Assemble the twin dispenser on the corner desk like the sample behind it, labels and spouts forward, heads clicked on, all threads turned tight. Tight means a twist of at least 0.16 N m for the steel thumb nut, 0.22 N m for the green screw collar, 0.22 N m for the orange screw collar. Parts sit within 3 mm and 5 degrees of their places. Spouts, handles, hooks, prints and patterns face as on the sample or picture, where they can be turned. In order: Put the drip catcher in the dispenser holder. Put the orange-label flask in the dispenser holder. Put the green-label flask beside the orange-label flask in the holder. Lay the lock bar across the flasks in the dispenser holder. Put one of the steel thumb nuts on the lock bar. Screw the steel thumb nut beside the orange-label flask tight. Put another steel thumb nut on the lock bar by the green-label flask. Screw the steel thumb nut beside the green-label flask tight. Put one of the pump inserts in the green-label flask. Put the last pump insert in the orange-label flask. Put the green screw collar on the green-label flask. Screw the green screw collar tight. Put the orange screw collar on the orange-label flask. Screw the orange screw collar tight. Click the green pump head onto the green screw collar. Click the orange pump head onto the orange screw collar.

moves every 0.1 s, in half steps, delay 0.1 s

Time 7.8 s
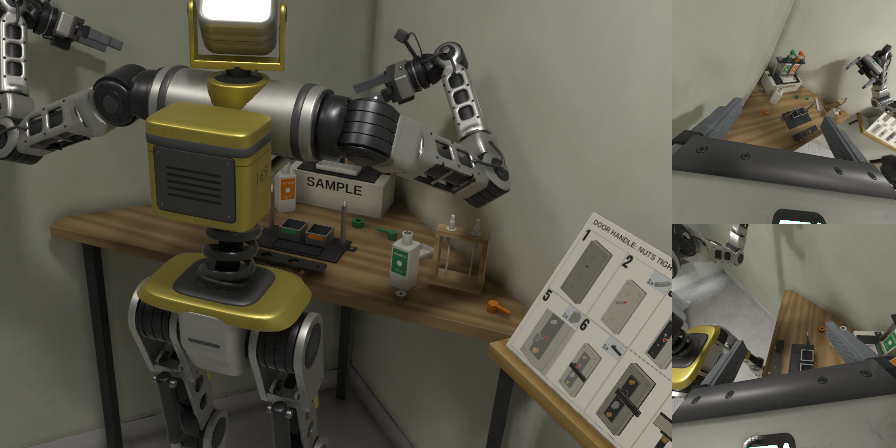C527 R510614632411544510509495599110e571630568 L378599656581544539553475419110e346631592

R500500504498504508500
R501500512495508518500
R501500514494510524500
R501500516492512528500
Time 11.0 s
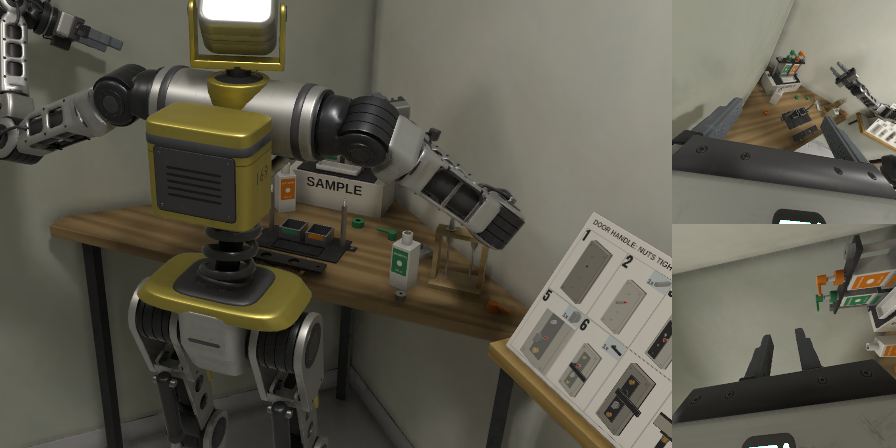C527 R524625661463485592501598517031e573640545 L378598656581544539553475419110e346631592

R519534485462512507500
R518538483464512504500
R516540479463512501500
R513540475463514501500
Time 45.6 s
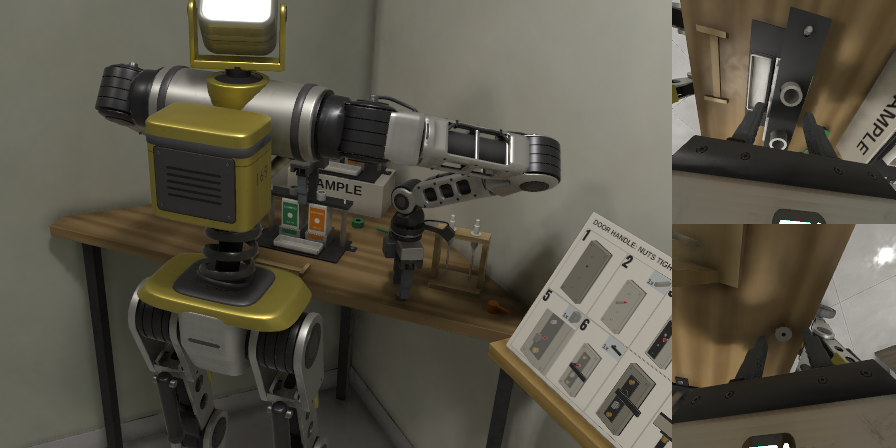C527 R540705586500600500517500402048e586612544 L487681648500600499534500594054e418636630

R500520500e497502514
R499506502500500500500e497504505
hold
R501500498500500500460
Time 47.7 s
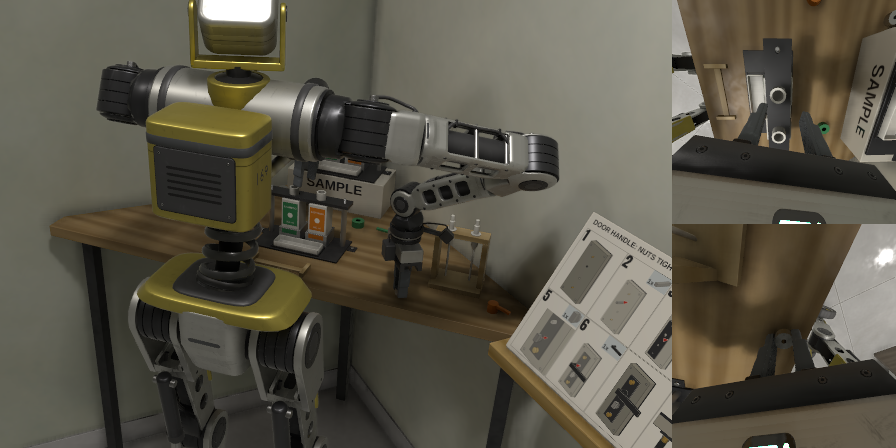C527 R540704586500600500520500402022e586612546 L484671651489599507557500582033e420626634

R468452556498470499500 L475492539513534514500
R458450575500468500500 L473496542513534514500
R452448586500468500500 L469500547514532512500
R451450589500468500500 L468504548517532511500
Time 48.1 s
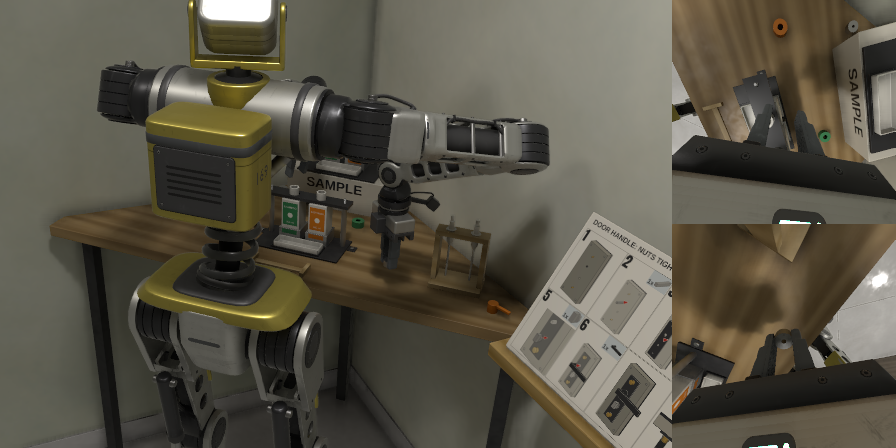C527 R532693600500600500541500409022e584609555 L479670660482596520575500566032e418621636

R449452588500468500500 L468508551517534511500
R452452588500470500500 L468512551515534510500
R452448586502470501500e454474575 L468516553516532508500
R452448586502468501500 L468518556519532508500
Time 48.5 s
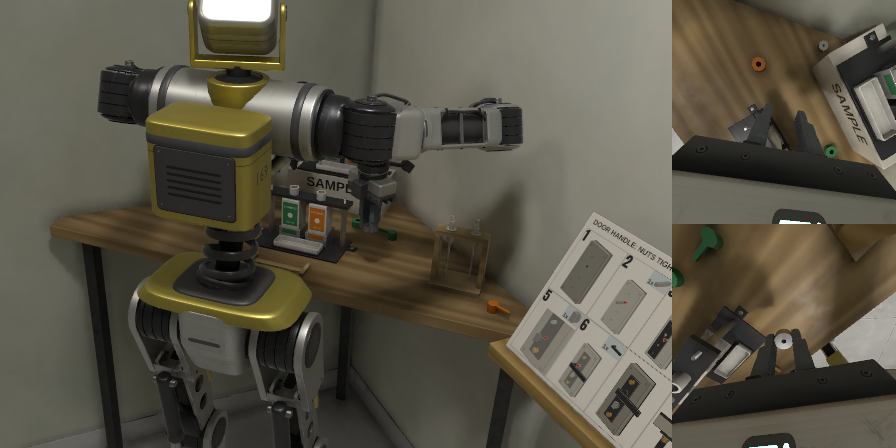C527 R523684616500600500559499420022e576606573 L472672670481592534588500547032e412619638

R454448582502468501500 L468520556520532506500
R457450577500470500500 L470520557518534505500
R466460559500474500500 L473524556518534505500
R477474540500482500500 L477526556519532503500
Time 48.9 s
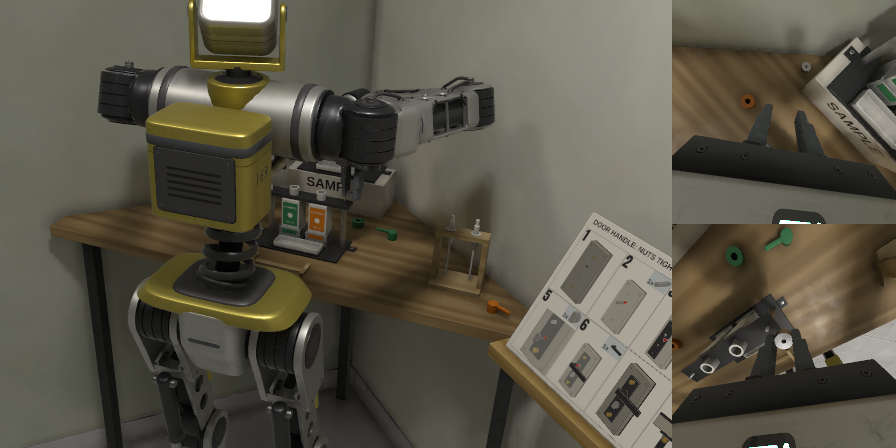C527 R512672636500600500578500438022e565601587 L465677684489584552598500521032e403619638

R489486521502492501500 L480528555520532501500
L483528554519534499500
L487530554519534499500
L493530553520532497500
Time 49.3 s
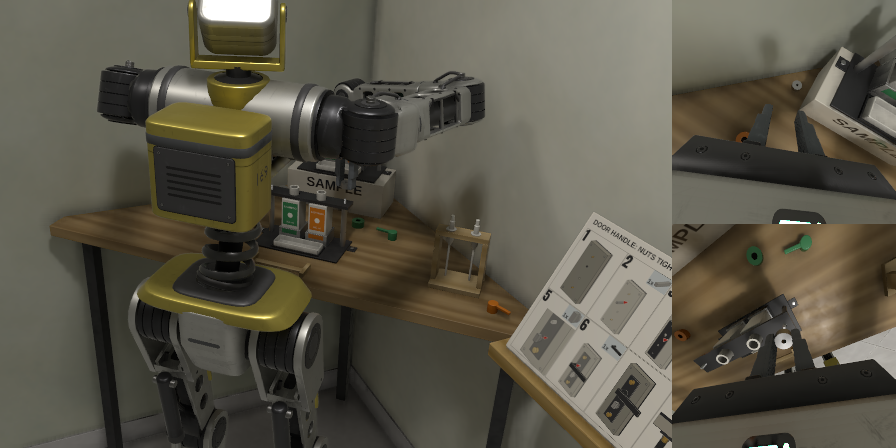C527 R509669640499600500582500443022e561600591 L461682694501577564600500499032e395620636

L500530552520532497500
L507530551519534494500
L514530550519534494500
L520532547517532493500
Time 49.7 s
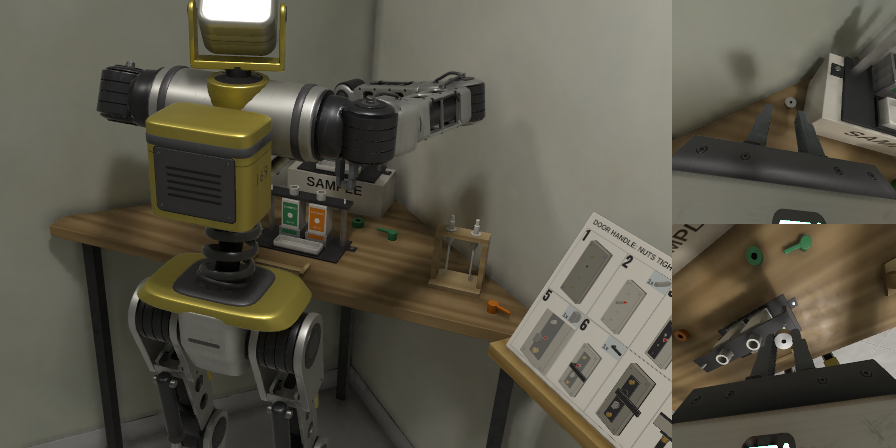C527 R509669640499600500582501442022e561600591 L461690707522565572596500471032e392623635

L532530546518532491500
L537528545516532491500
L537522533512526490500
L529516522508518493500
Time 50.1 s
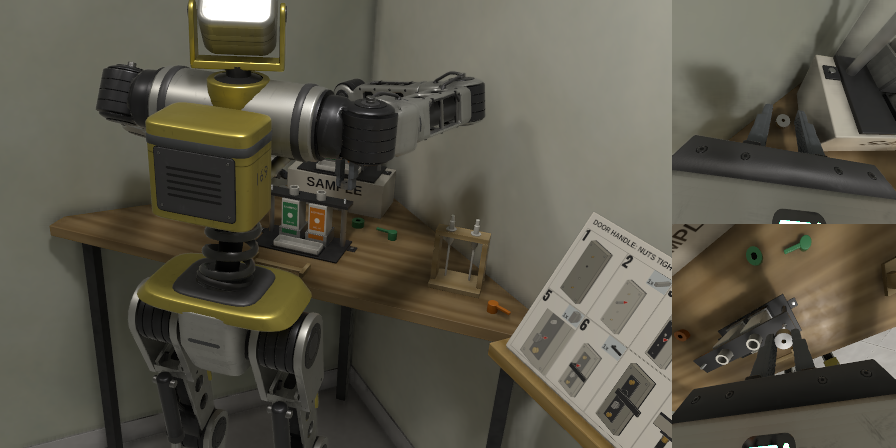C527 R509669640500600500582500442022e561600591 L467696717543555572586500449032e398629633

R500500500 L517510511
L505502503503502499500
hold
hold
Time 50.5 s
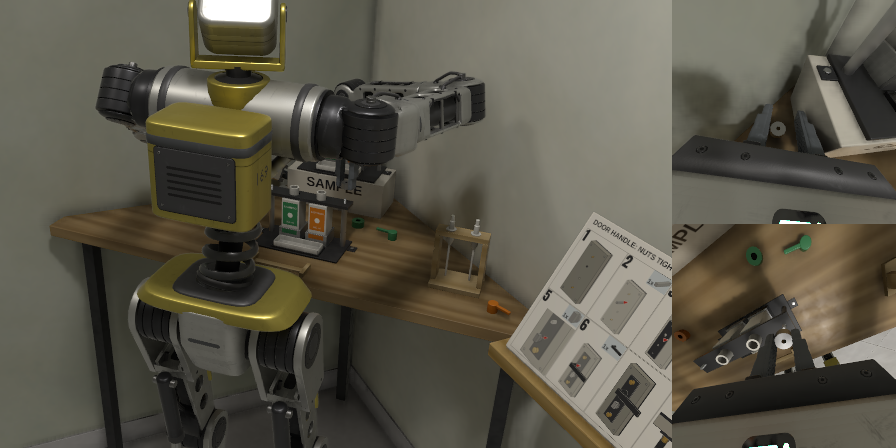C527 R509669640499600500582501442022e561600591 L470698719548552571583500444032e404633632

hold
hold
R500516500
R500530500
R500532500
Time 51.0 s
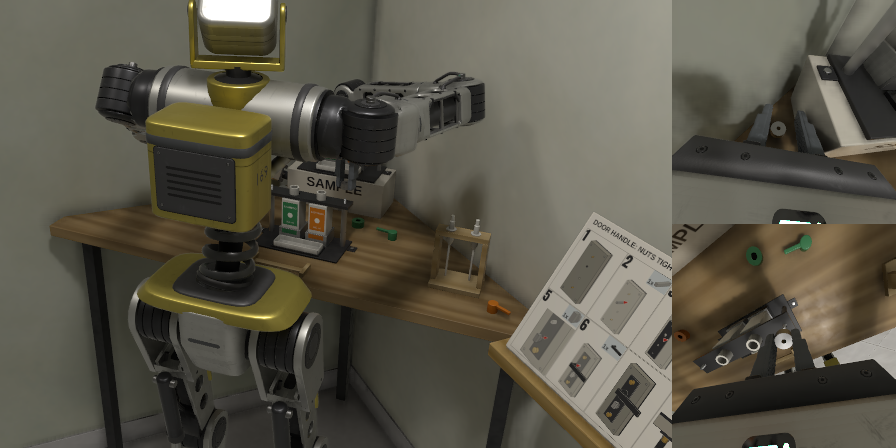C527 R509669640499600500582501442022e561601591 L470698719548551571583500444032e404633632

R500526500501500498500
R501520498
R500514500
R500508500
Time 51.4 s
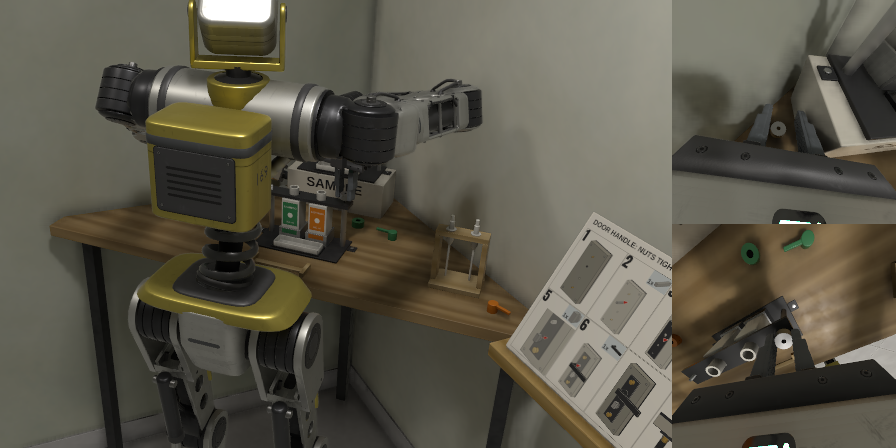C527 R509676640500600500582500443022e560604591 L470698719548551571583500444032e404633632

hold
hold
R500504500
R500508500500504500500
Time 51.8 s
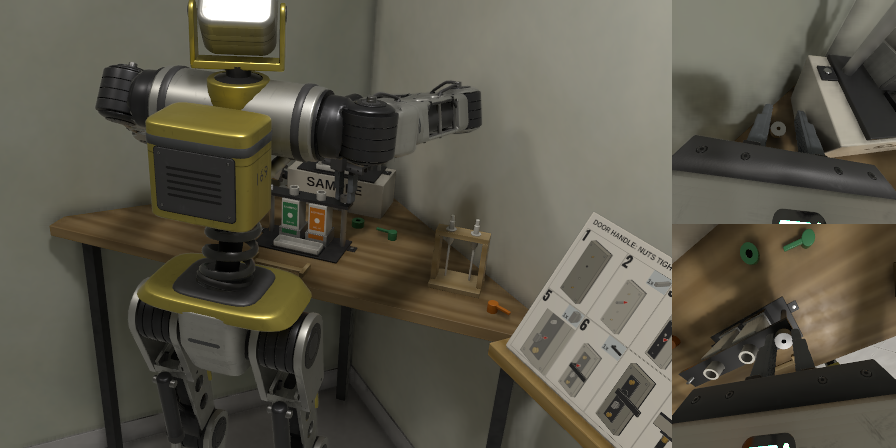C527 R509677640500600500582500442022e560604591 L470698719548551571583500444032e404633632

R500506500500524500500
R500502500500552500500e500498500
R500502500500580500500
R500502500498598499500
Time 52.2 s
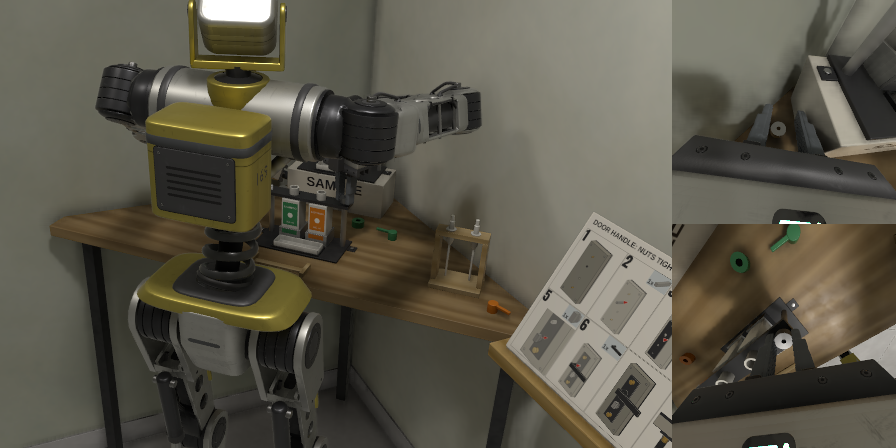C527 R509678640500600500563500422022e560605591 L470698719548551571583500444032e404633632

R500502500500604500500e501504498
R500502500500606500500
R501502498500608500500
R501502498500608500500e500502500
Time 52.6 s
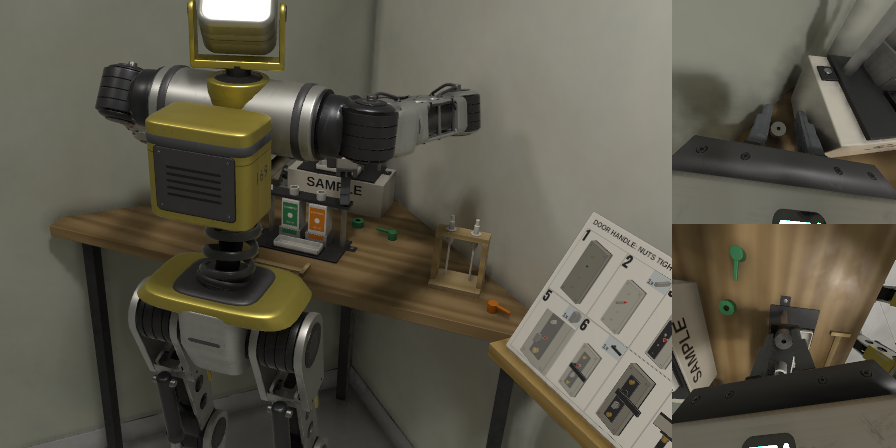C527 R509678640500600500500500400022e559606591 L470698719548551571583500444032e404633632

R501502498500608500500
R501502498500608500500
R501502498499608502500
R501502498500608500500e501504498
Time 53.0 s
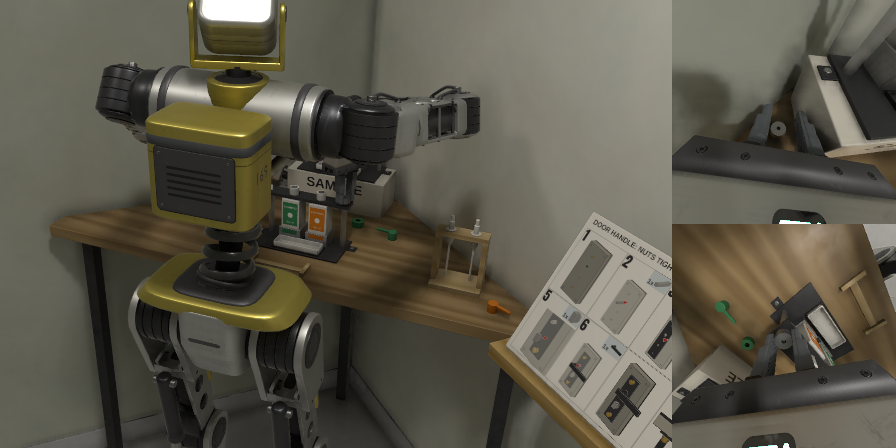C527 R509678640500600500421500439022e559607591 L470698719548551571583500444032e404634632

R501502498500608500500
R501502498500606500500
R501502498500606500500e501506498
R501502498502608501500
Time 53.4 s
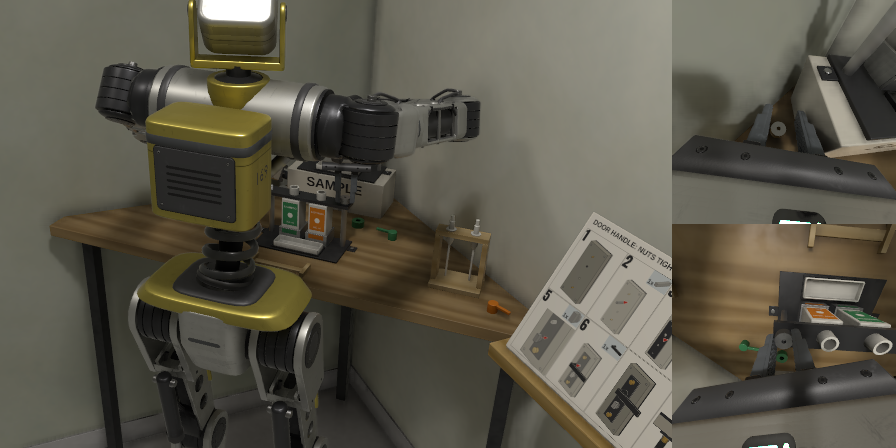C527 R509678640500600500401500515022e559608591 L470698719548551571583500444032e404633632

R499502497500608500500
R499502497500608500500
R499502497500608500500e501506498
R499502497500608500500
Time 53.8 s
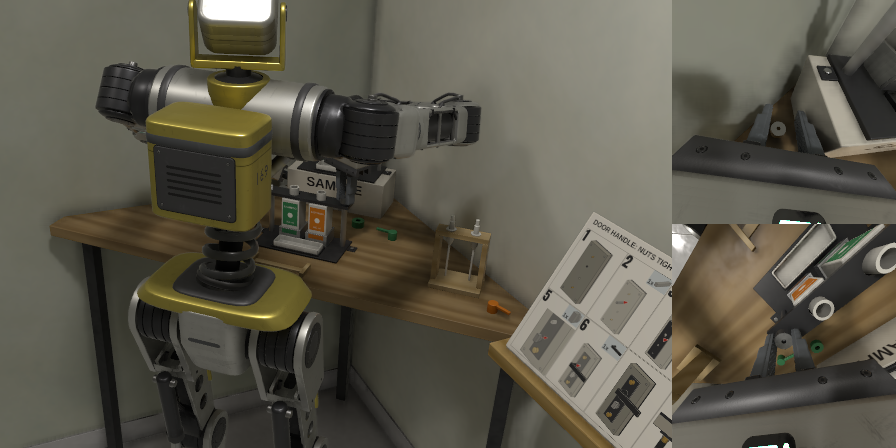C527 R510678640500600500443500582022e560610590 L470698719548551571583500444032e404633632

R498502499500608500500
R498502499500604500500e502506496
R498502499500588500500
R498502499500566500500
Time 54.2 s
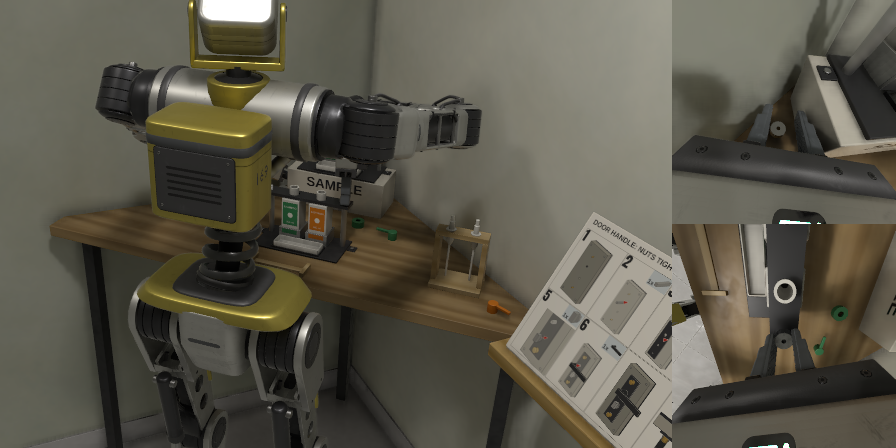C527 R510678640500600500509500600022e560612590 L470698719548551571583500444032e404633632

R498502499500538500500
hold
hold
hold
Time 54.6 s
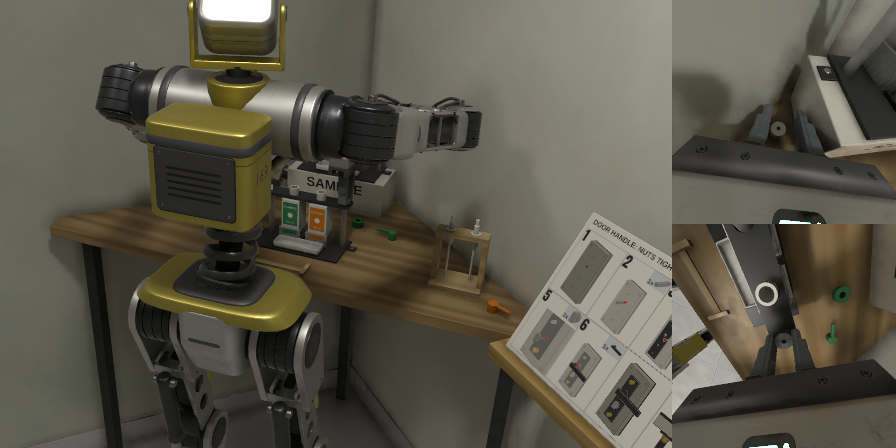C527 R510678640500600500540500592022e560612589 L470698719548551571583500444032e404633632

R498502499500472500510
R498502499500444500500
R499500502500420500500
R499498502500402500500e501486503
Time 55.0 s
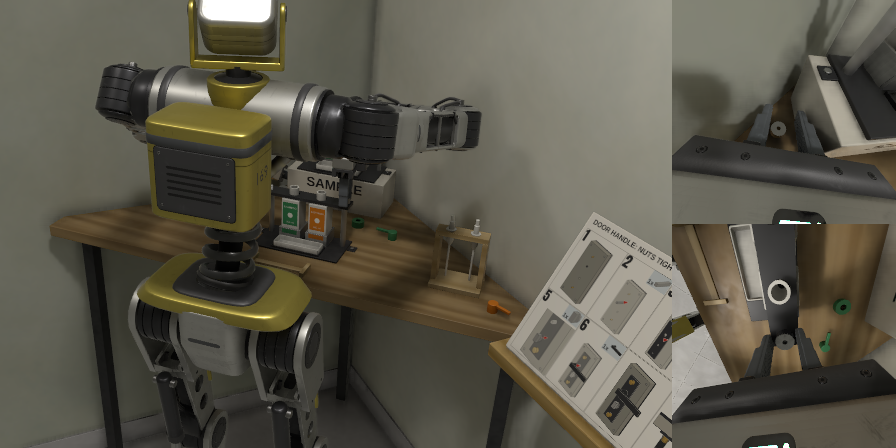C527 R509679640500600500514500599032e560613589 L470698719548551571583500444032e404633632

R500498500500394500500
R500498500500392500500
R502500501500392500500
R500500500500394500500e502486501
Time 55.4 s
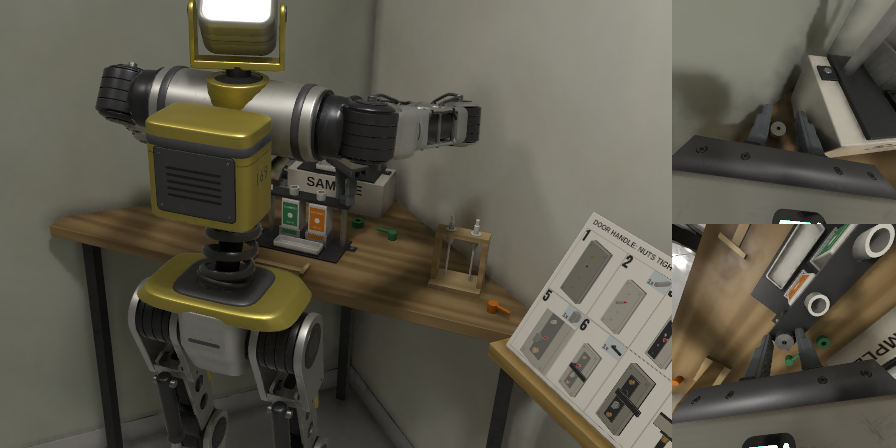C527 R509678640500600500439500579032e560610590 L470698719548551571583500444032e404633632

R500500500500394500500
R500500500500392500500
R500500500500392500500
R500500500500394500500e498492504
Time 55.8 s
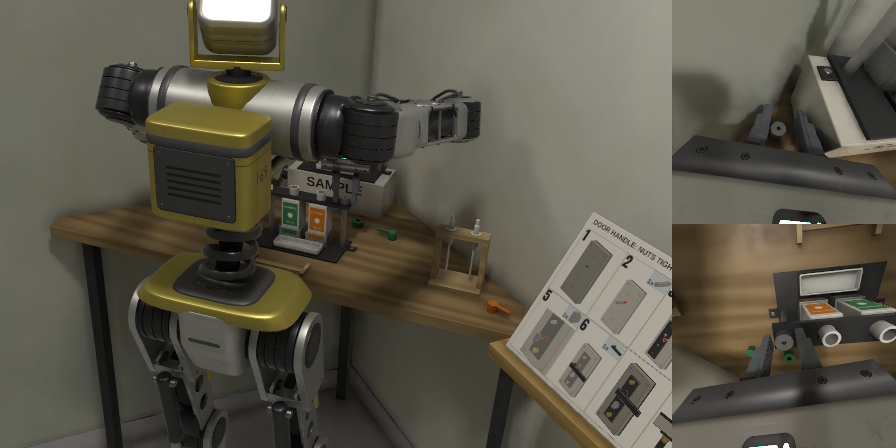C527 R509679640500600500402500521032e560609590 L470698719548551571583500444032e404633632

R500500500500394500500
R500500500500394500500
R500500500500392500500e498490504
R500500500500392500500
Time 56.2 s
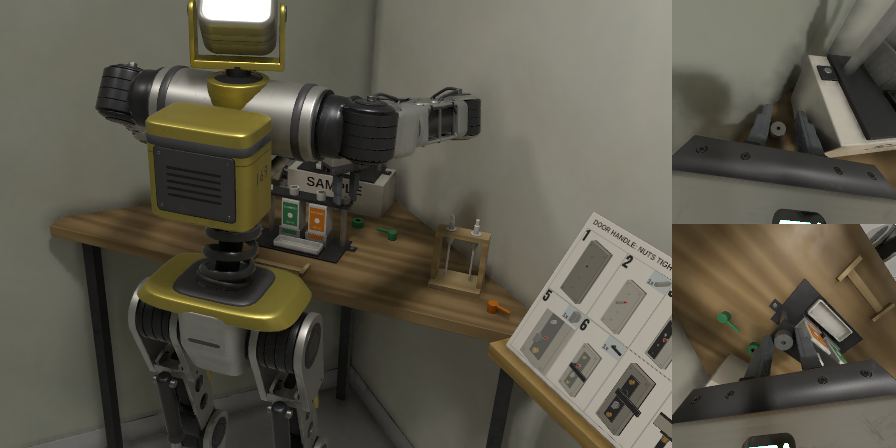C527 R509679640500600500423500436032e560608591 L470698719548551571583500444032e404633632

R500498500500394500500
R500500500500394500500
R500500500500392500500e499492502
R500500500500392500500
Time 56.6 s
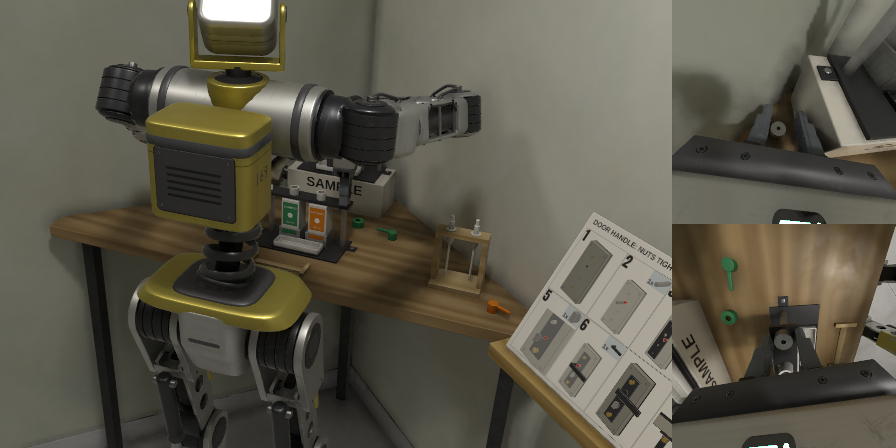C527 R509678640500600500493500400032e560606591 L470698719548551571583500444032e404633632

R500500500500394500500
R500500500500394500500
R500498500500392500500e499492502
R500498500500392500500
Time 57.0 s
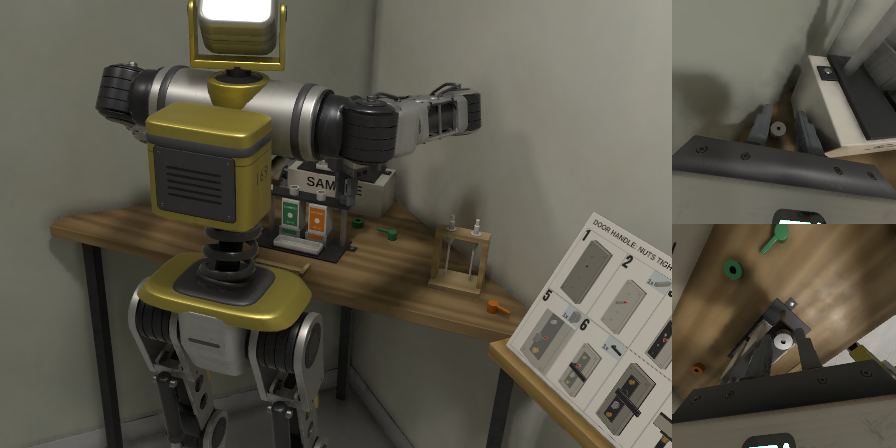C527 R509678640500600500559500419032e560605591 L470698719548551571583500444032e404633632

R499500502500394500500
R500502500500394500500e499494502
R500500500500392500500
R500498500500396500500
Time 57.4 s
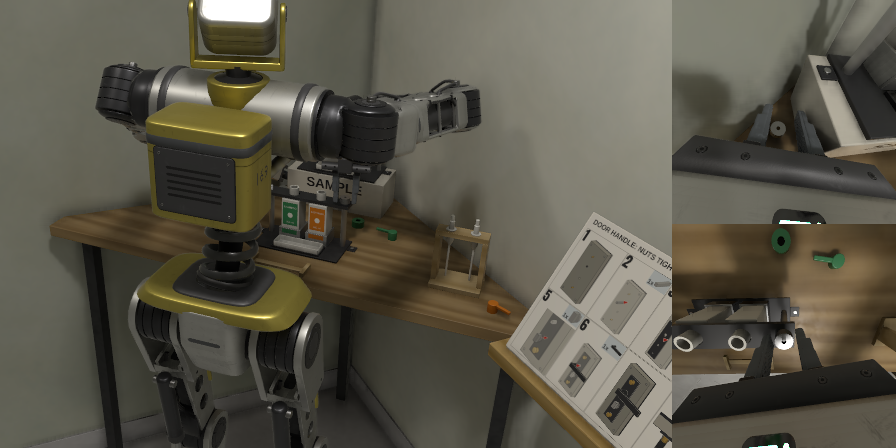C527 R510678640500600500600500496032e559604592 L470698719548551571583500444032e404634632

R500498500500412500500
R500500500500438500468
R500500500500488500500e500494500
R500500500500540500500
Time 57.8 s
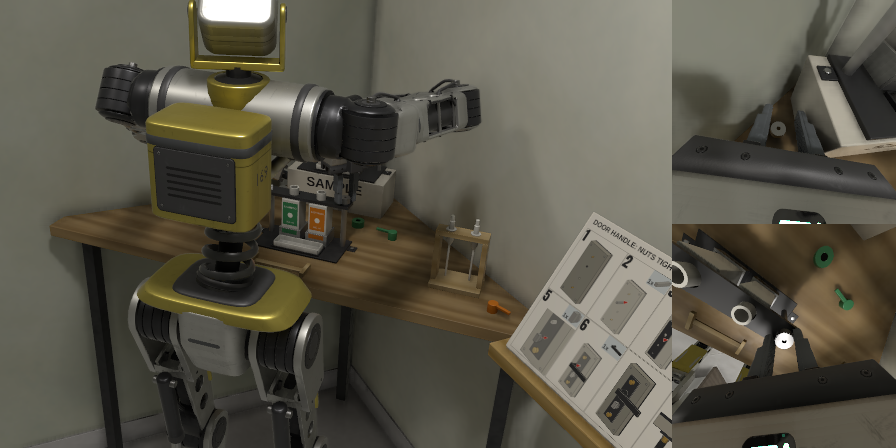C527 R510678640500600500587500549022e559604592 L470698719548551571583500444032e404634632

R500500500500578500500
R500500500500598500500
R500500500500606500500e500502500
R500500500500608500500
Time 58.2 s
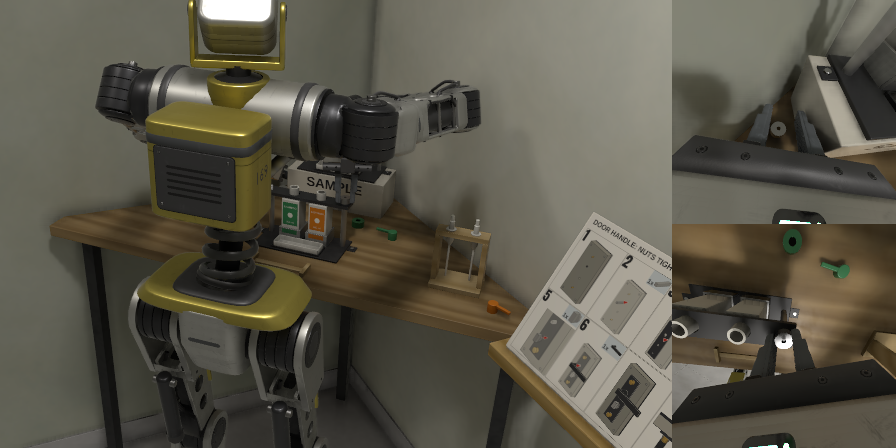C527 R509678640500600500600500492022e559604592 L470698719548551571583500444032e404633631

R500500500500608500500
R500502500500608500500e500502500
R500502500500608500500
R500502500500608500500
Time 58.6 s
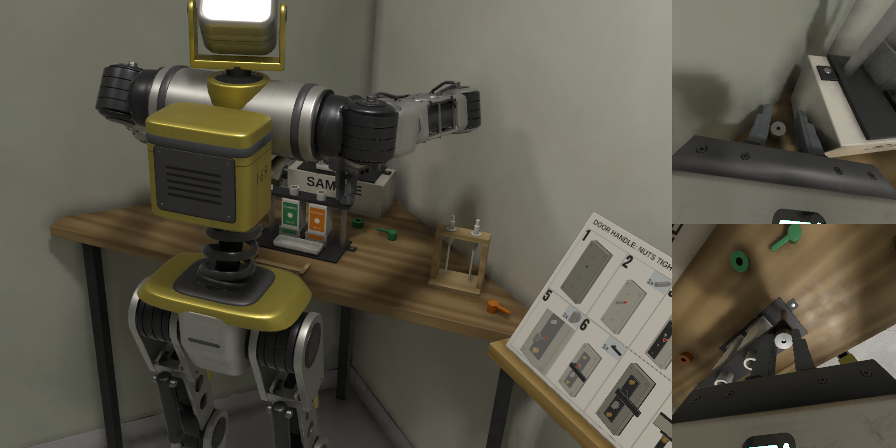C527 R509678640500600500563500422022e559604591 L470698719548551571583500444032e404633632

R500502500500606500500
R500502500501606498500e501502498
R500502500501608498500
R501502498500608500500
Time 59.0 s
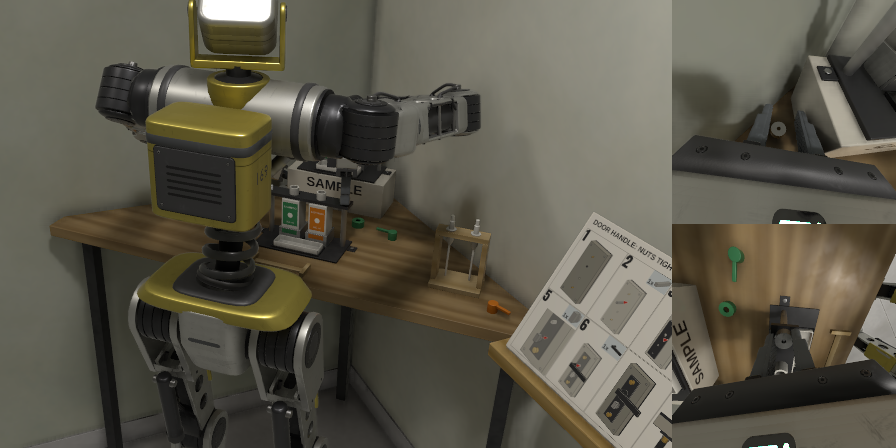C527 R509678640500600500487500401022e559606591 L470698719548551571583500444032e404633632

R501502498500608500500e500504500
R501502498500608500500
R501502498500608500500
R501502498500608500500
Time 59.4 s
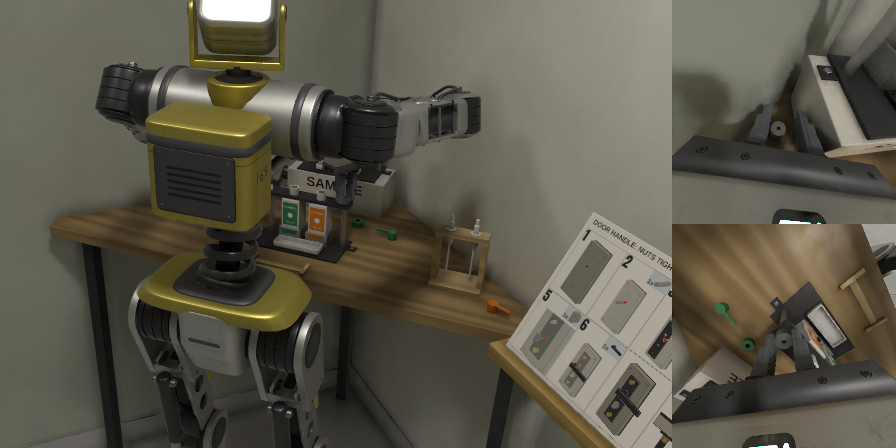C527 R509678640500600500419500441022e560607591 L470698719548551571583500444032e404634632

R501502498500608500500e500502500
R501502498500608500500
R501502498500606500500
R499502497500606500500
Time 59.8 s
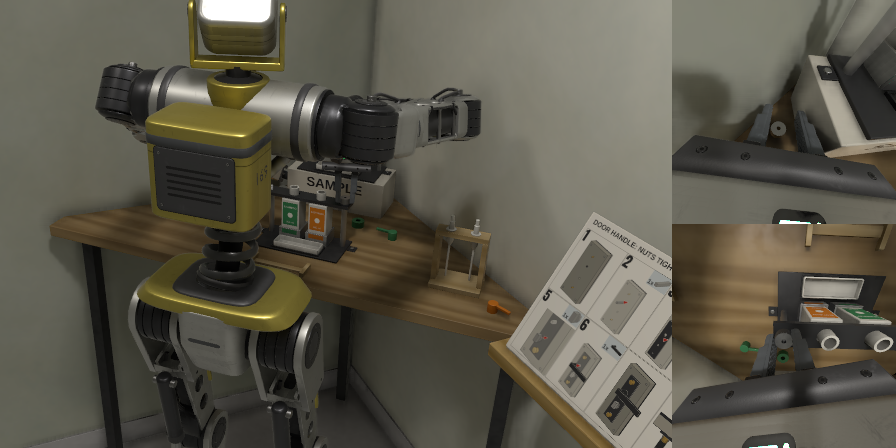C527 R509678640500600500402500518022e560608590 L470698719548551571583500444032e404634632

R499502497500608500500e497508501
R499502497500608500500
R499502497500608500500
R498502499500608500500e497506501
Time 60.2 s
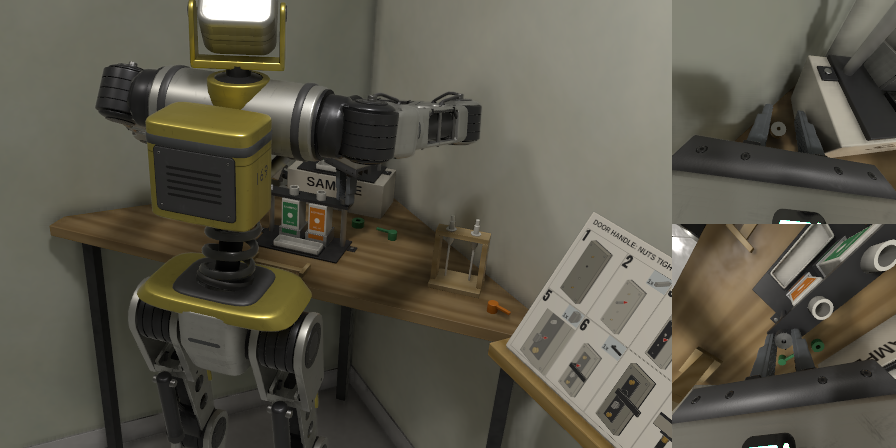C527 R510678640500600500445500583022e560610590 L470698719548551571583500444032e404633632

R498502499500608500500
R498502499500604500500
R498502499500588500500
R498502499500566500500e501504498
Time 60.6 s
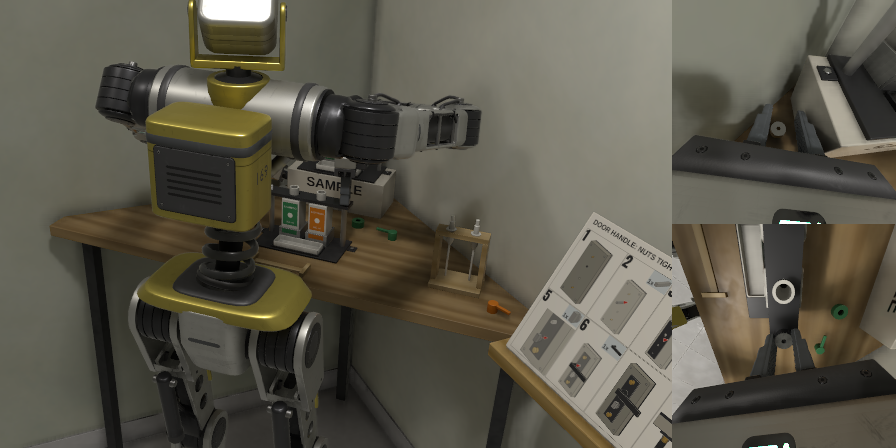C527 R510678640500600500520500598022e560612590 L470698719548551571583500444032e404633632

R498502499500538500500
hold
hold
hold
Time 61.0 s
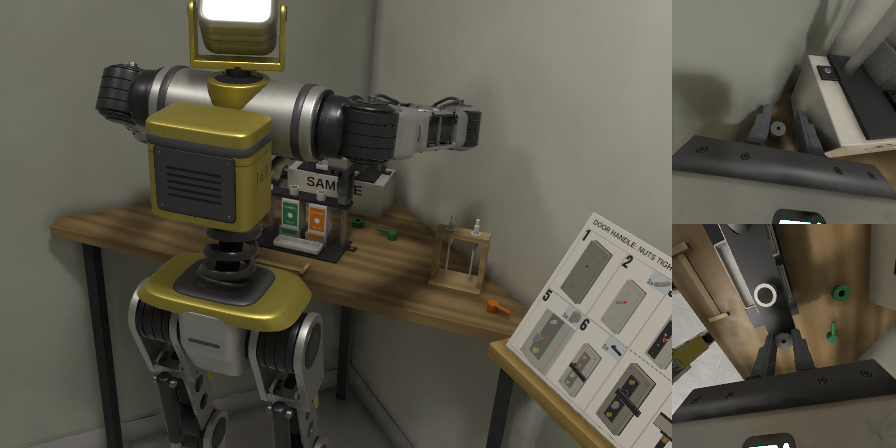C527 R510678640500600500543500590022e560612590 L470698719548551571583500444032e404633632

R498502499500472500510
R498502499500444500500
R498502499500418500500
R499498502500400500500e502488501
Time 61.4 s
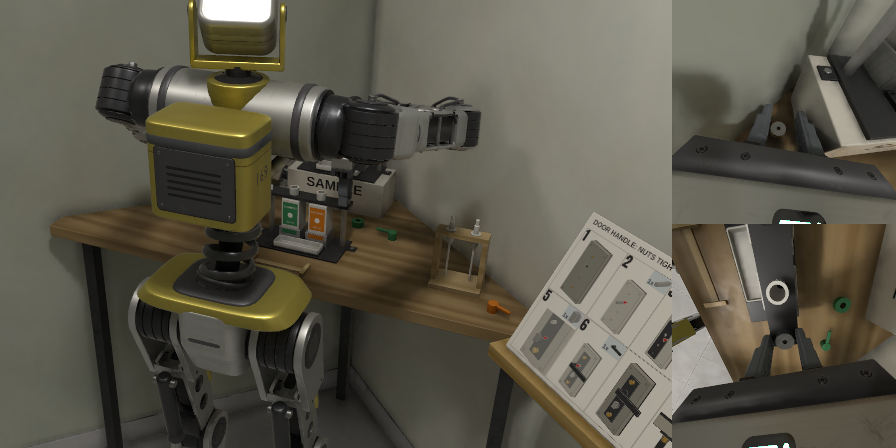C527 R509679640500600500516500599032e560612590 L470698719548551571583500444032e404633632

R502498501500394500500
R502500501500394500500
R500500500500392500500e501488503
R500500500500392500500
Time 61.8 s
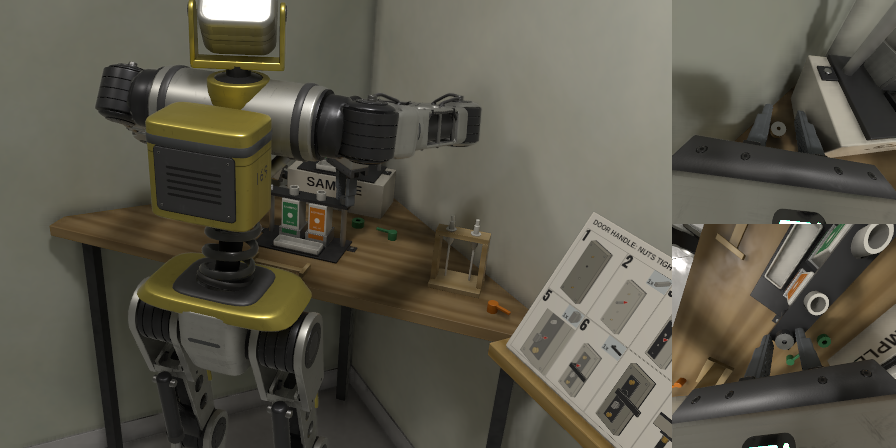C527 R510679640500600500441500581032e560611590 L470698719548551571583500444032e404633632

R500500500500392500500
R500500500500392500500
R500500500500392500500e498488504
R500500500498392499500
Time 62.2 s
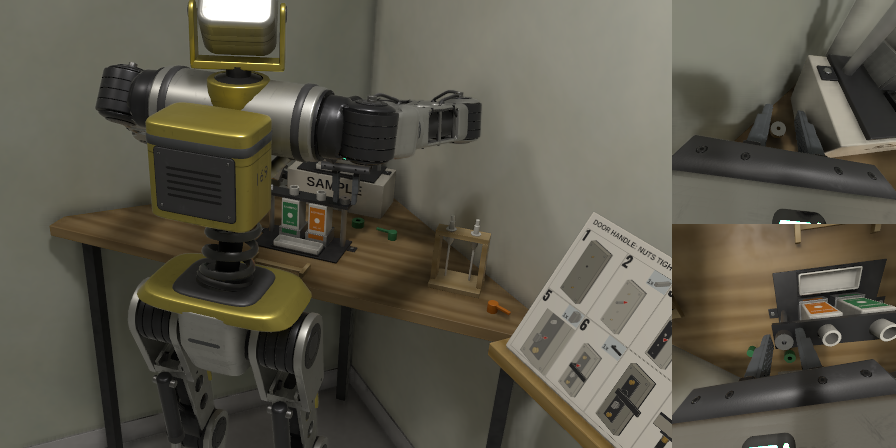C527 R509679640500600500401500513032e560609590 L470698719548551571583500444032e404633632

R499500502498394499500
R500500500500394500500
R500500500500392500500e503490499
R500500500500392500500
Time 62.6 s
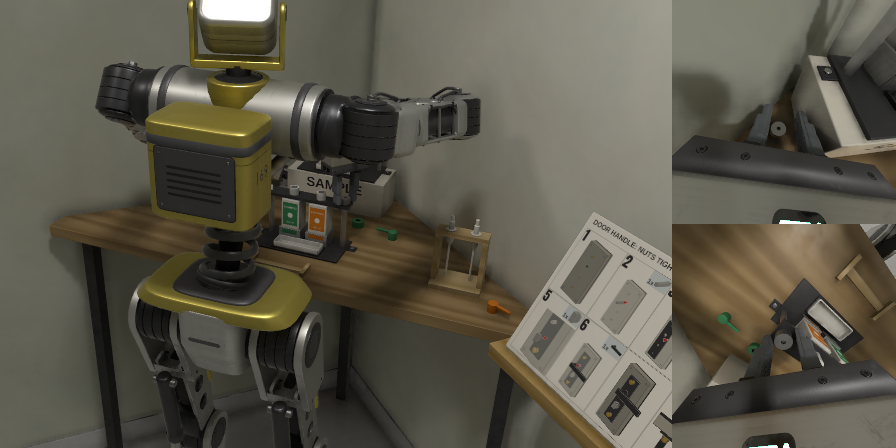C527 R509679640500600500416500446032e560607591 L470698719548551571583500444032e404633631

R500500500500392500500
R500500500500392500500
R500500500500392500500e499494502
R500500500500392500500
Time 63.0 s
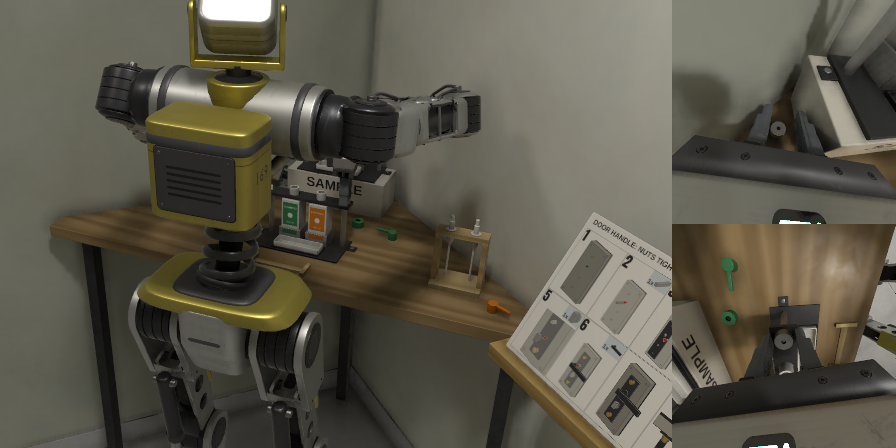C527 R509679640500600500482500402032e560606591 L470698719548551571583500444032e404633632

R500500500500392500500
R500500500500392500500e499492502
R500500500500394500500
R500500500500394500500
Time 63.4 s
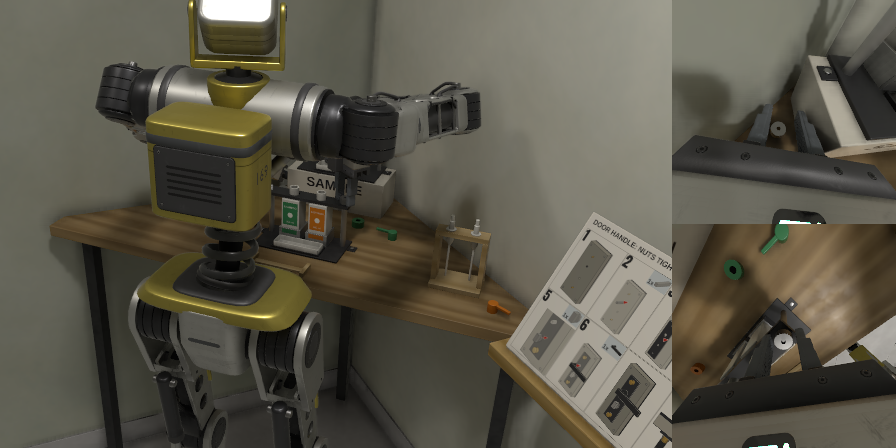C527 R509679640500600500567500426032e559605591 L470698719548551571583500444032e404633632

R500500500500392500500e499494502
R500500500500392500500
R500500500500392500500
R500500500500396500500
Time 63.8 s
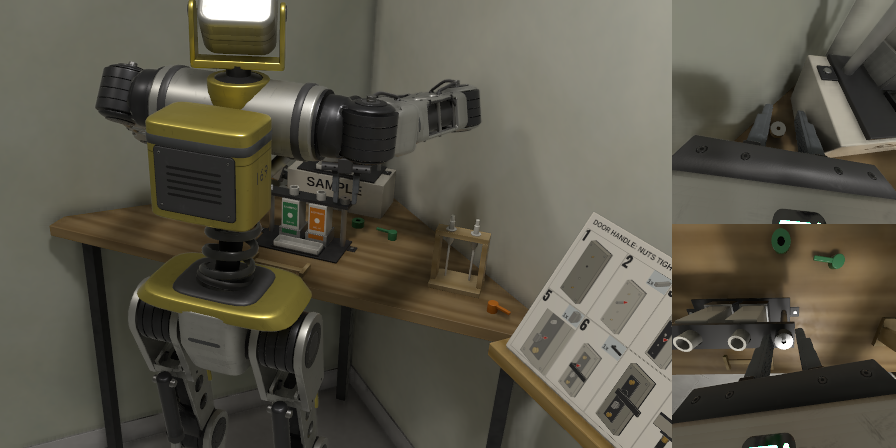C527 R509679640500600500600500497032e559604592 L470698719548551571583500444032e404633632

R500500500500412500500e499492502
R500500500500436500468
R500500500500488500500
R500500500500540500500
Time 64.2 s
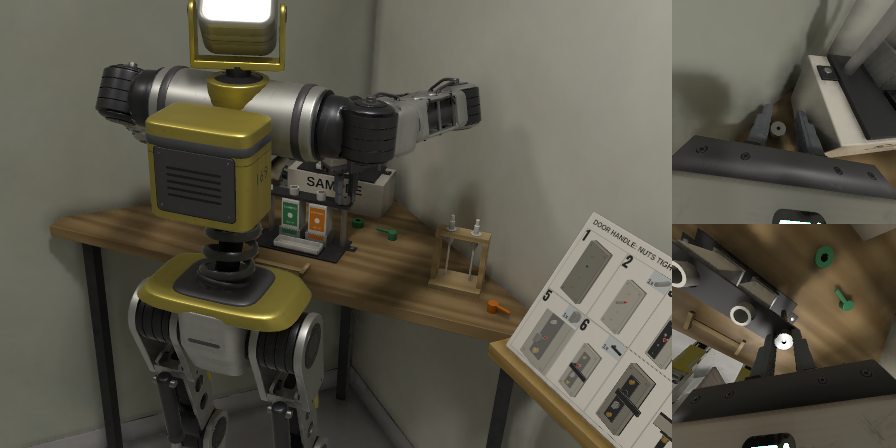C527 R509679640500600500587500550022e559603592 L470698719548551571583500444032e404634632

R500500500500578500500
R500500500500598500500e500500500
R500500500500606500500
R500500500500608500500
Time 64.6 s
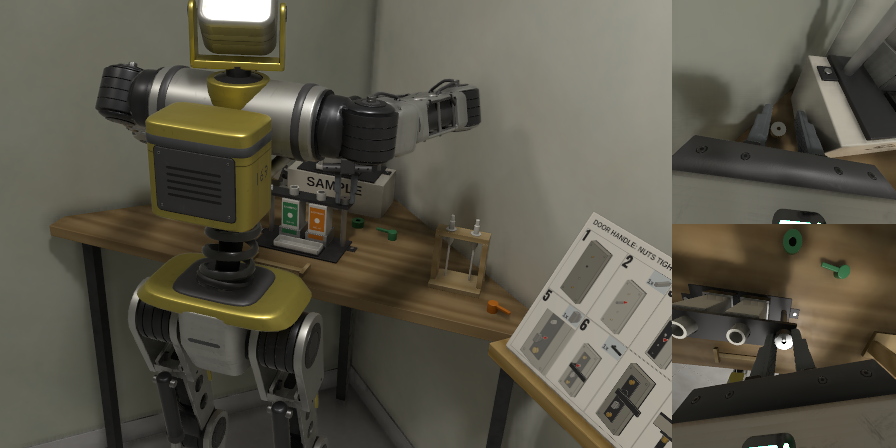C527 R509679640500600500600500492022e559604592 L470698719548551571583500444032e404633632

R500500500500608500500
R500500500500606500500e500502500
R500500500500608500500
R500500500500608500500
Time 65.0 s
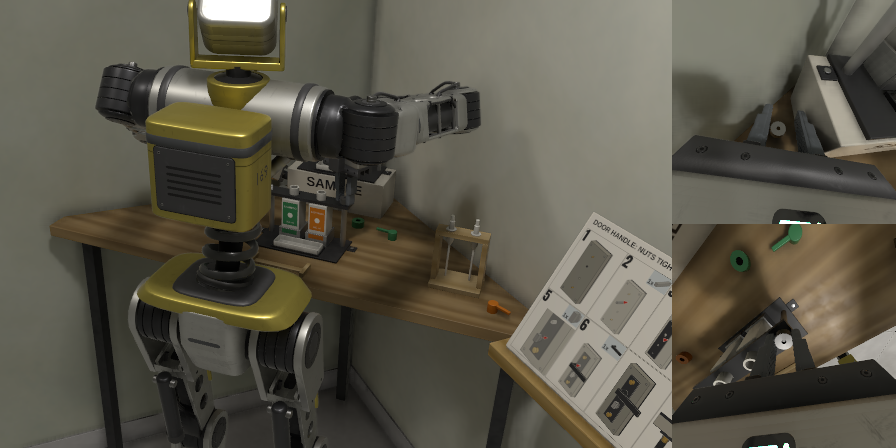C527 R509679640500600500563500423022e559605591 L470698719548551571583500444032e404634632

R500500500500608500500e500500500
R500500500500608500500
R500500500500608500500
R500500500500608500500
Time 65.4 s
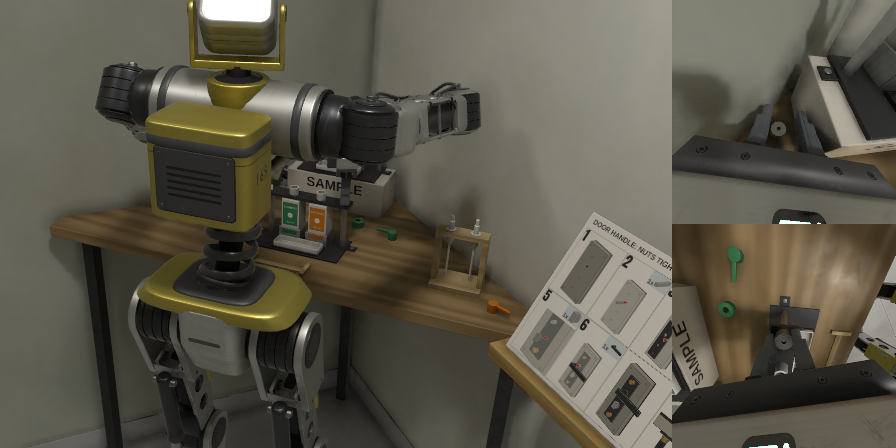C527 R509679640500600500487500401022e559605591 L470698719548551571583500444032e404633632

R501500498500606500500
R501500498500606500500e500502500
R501500498500608500500
R501500498500608500500
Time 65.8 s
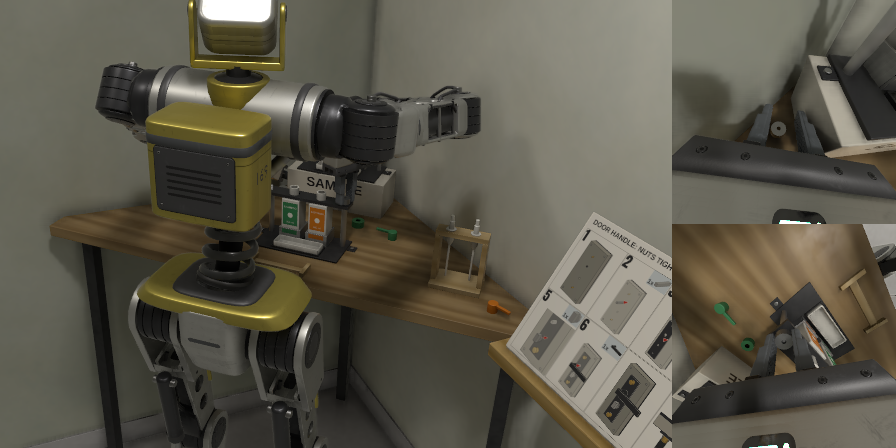C527 R509679640500600500420500440022e560607591 L470698719548551571583500444032e404633632

R501500498500608500500
R501500498500608500500e500502500
R501500498500608500500
R501500498500608500500
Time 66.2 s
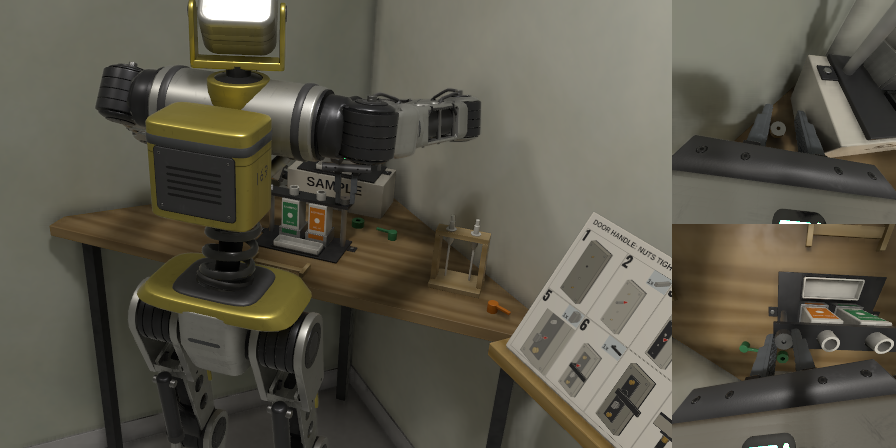C527 R509679640500600500401500517022e560608590 L470698719548551571583500444032e404633632

R501500498500608500500
R499500497500608500500e501504498
R498500499500608500500
R498500499500606500500
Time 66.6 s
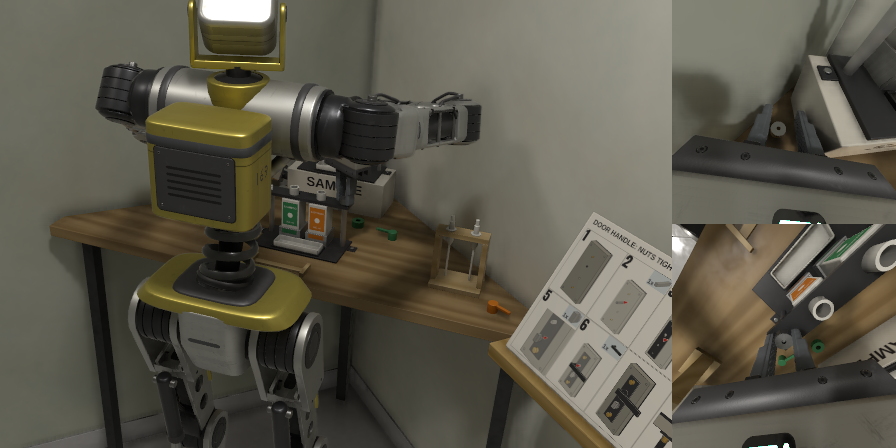C527 R510679640500600500445500583022e560610590 L470698719548551571583500444032e404633632

R498500499500606500500 L500500500
R500500500500604500500e502506496
R500500500500590500500
R500500500500568500500
